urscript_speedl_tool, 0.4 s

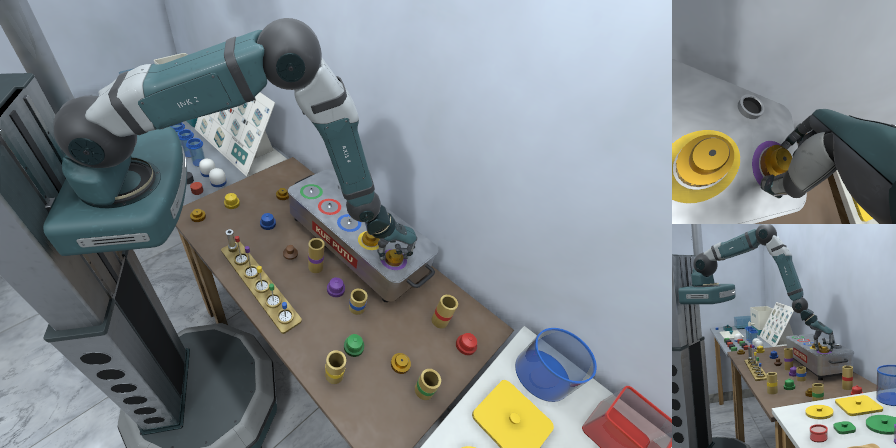R 202 759 627, 0 100 0, 99 0 14, 31, tips 16 14 124, 14 76 126, 7 44 71. Camera 900, 4 72 69, 100 -6 0

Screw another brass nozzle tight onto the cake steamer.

speedl(in_tool([0.000, 0.000, 0.000, 0.00, 0.00, 0.00]), a=5)
rq_move(167)
set_thumb([-0.006, 0.001, 0.000])
set_index([0.005, 0.005, 0.000])
set_middle([0.000, 0.000, 0.009])
